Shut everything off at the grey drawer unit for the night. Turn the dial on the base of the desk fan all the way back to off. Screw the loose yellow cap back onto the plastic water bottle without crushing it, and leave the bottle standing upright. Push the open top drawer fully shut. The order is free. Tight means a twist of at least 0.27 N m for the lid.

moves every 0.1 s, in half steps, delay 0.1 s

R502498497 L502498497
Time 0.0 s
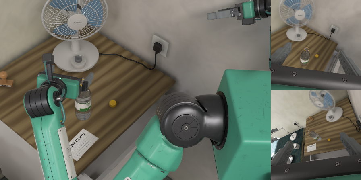C548 R580684498417548528550543575110e652743457 L472708449521542588598495479110e492744335

R502500497 L502500497
R504508498e500510500 L504508498e499510502
R504518498e500520500 L504518498e497520501
R504528498e499530502 L503526499e496530502
R501536498e500536500 L501534498e497536501
R502544497e502544497 L502544497e503544499
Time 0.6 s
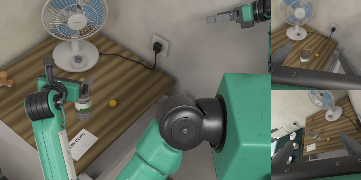C548 R580688498417548528550543575110e652747457 L472712449521542588598495479110e492748335

R502548497e503548495 L502548497e506546499
R504546498e502546497 L504546498e504544500
R504542498e501542498 L504540498e500542500
R504540498e500540500 L502538497e499540502
R502536497e497538501 L502536497e497540501
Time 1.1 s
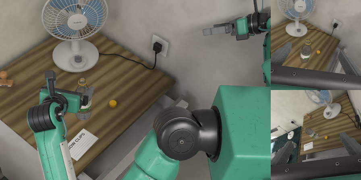C548 R580701498417548528550543575110e653759456 L472725449521542588598494479110e493759334

R502536497e497540501 L501538498e497540501
R502536497e499540502 L501536498e496540502
R504540498e500542500 L502538497e499540502
R503538499e500540500 L504538498e500540500
R501538498e499540502 L504538498e497540501
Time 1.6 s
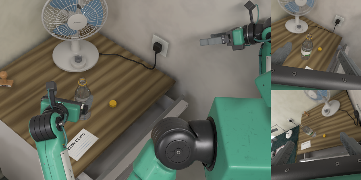C548 R580712498417548528550543575110e653770456 L472736449521542588598495479110e493770334

R502538497e499540502 L502538497e497542501
R502542497e500544500 L502540497e499542502
R504538498e500542500 L501538498e497542501
R504538498e499540502 L503538499e497540501
R502538497e499540502 L504538498e497540501
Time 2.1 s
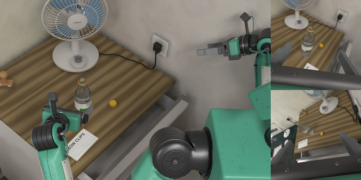C548 R580722498417548528550543575110e653782456 L472746449521542588598494479110e493782334

R502542497e500542500 L502540497e500542500
R502540497e500542500 L502538497e499542502
R503538499e499540502 L501538498e499542502
R503538499e499540502 L503538499e499540502
R502538497e500540500 L503540499e500540500
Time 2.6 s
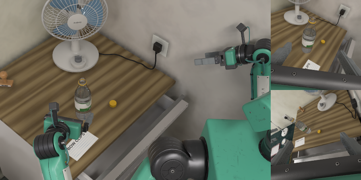C548 R580734498417548528550543575110e653793456 L472758449521542588598495479110e493793334

R502538497e500540500 L502538497e499540502
R502532497e497536505 L502530497e494538501
R503524499e495530508 L502522497e488532504
R503512499e494518506 L503512499e492520502
Re499506502 L503504499
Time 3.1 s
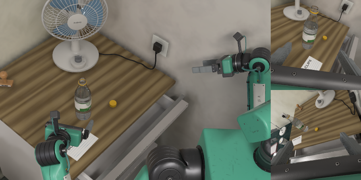C548 R580744498417548528550543575110e652803457 L472768449521542588598495479110e492803335

hold
hold
hold
hold
R496516495501498498460e522506500 L498498506499502502482
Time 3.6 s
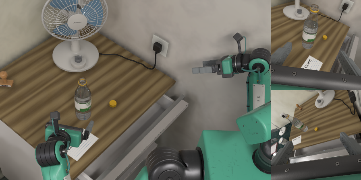C548 R580744498417548528550543575110e652803457 L472768449521542588598495479110e492804335

R489534491503496495460e540510500 L497496519496504502500
R483562486507494493460e539524484 L493494541492508505500
R475584484509492489460e529536466 L487494558490512508500
R470598481509490487460e522540457 L483506567486518510500
R466602479510490485461e520538458 L483520567486520510500
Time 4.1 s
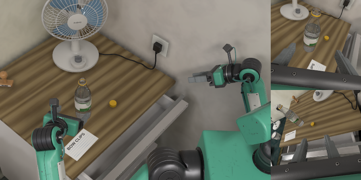C548 R575759496419552526549535580029e660808454 L470768459526548584596497472092e480798341

R466604478511490486500e520536458 L489536550487516509500
R468602480511490486500e519532460 L496544528491512506500
R472602477511490486500e518528461 L501536510494508506500
R475604472511490486500e518526464 L501522503498504503500
R482602465510488485500e522524462 L502510501499502502500
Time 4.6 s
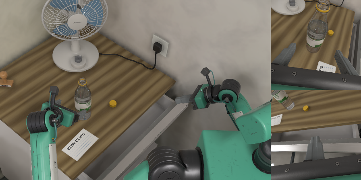C548 R566788490425561525545520587000e665817443 L467777469532558575592500460092e469790349

R490602456510488485500e527524461
R502596444510488485500e534524458
R514592438510488485500e539524454
R514586438509488487500
R509582444509488487500
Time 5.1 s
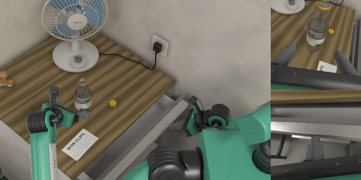C548 R565814477431569523537506593000e673824431 L467778470533558575592500460092e469790349

R489564472506490490500
R470544502504494493500
R462524519
R465506525
R467498526
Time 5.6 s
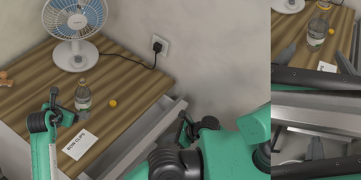C548 R559828475435573522531500595000e674825428 L467778470533558575592500460092e469790349

R466498528
R461498532
R455496538
R455496538 L500500500
R460496534
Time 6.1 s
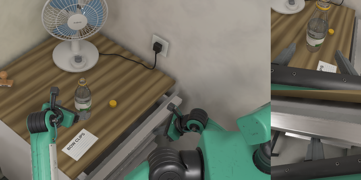C548 R549828483435573521531500595000e664822434 L467778470533558575592500460092e469790349

R468496527
R475494520e469490508
R480494516
R484494514
R490494508
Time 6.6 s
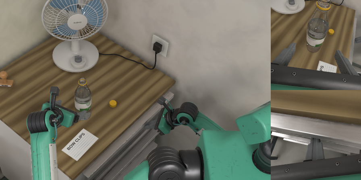C548 R541828489435573521531500595000e655819438 L467778470533558575592500460092e469790349

hold
hold
hold
hold
L501498498
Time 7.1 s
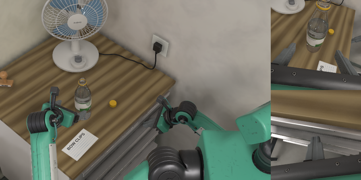C548 R540827491435573522531500595000e654818439 L467778470533558575592500460092e469790349

R504500498 L501496498
L502494497
hold
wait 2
R500498500
R497498501
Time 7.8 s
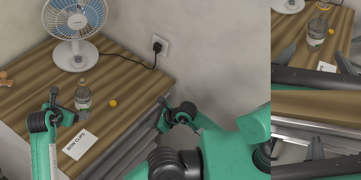C548 R540828490435573522531500595000e654818439 L467778470533558575592500460092e469790349

R495496504
R495498504
R495498504
R495498504
R495498504
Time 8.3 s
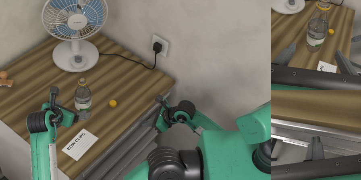C548 R538828492435573522531500595000e653818440 L467778470533558575592500460092e469790349

R495498504
R495498504
R495498504
R494498506
R501498498
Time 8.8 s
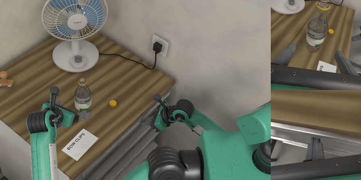C548 R537828493435573521531500595000e651817441 L467778469533558575592500460092e469790349

hold
hold
hold
hold
hold
